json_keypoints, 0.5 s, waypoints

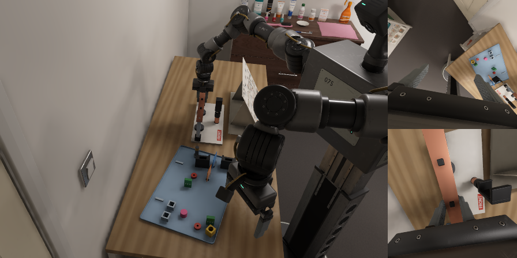R 205 -718 945, 0 0 -100, -84 54 0, 31. L 608 176 1339, 0 0 -100, 0 -100 0, 110. Base. Camera 929 482 1952, -37 -65 -66, -89 46 5
{"right": {"points": [204.5, -717.8, 1065.2, 226.3, -731.8, 945.2, 183.0, -704.1, 945.2]}, "left": {"points": [608.3, 176.4, 1458.6, 608.2, 111.5, 1338.6, 608.3, 241.5, 1338.7]}, "base": [0.0, 0.0, 0.000]}

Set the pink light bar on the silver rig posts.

{"right": {"points": [205.2, -717.4, 1058.3, 232.3, -735.2, 938.4, 178.4, -700.0, 938.3]}, "left": {"points": [608.2, 177.0, 1458.5, 608.2, 111.9, 1338.5, 608.3, 241.9, 1338.5]}, "base": [0.0, -0.1, 0.001]}
